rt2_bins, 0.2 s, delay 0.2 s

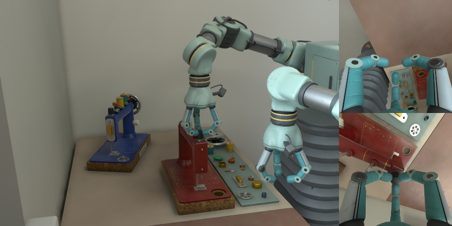R 517 75 218, 1 0 -100, 0 100 0, 16, tips 0 -17 131, 14 8 131, -13 8 132. L 359 302 167, 0 0 -100, 95 30 0, 33, tips 0 24 133, 21 -12 132, -21 -12 132. Base. Camera 711 1112 600, -10 -95 -29, -99 11 -3

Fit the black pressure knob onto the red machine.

0 128 128 129 128 129 119 253 128 128 128 128 128 128 128 128 128 128 128 128 128 128 128 195 128 128 128 128 128 128 128 128 128 128 128 128
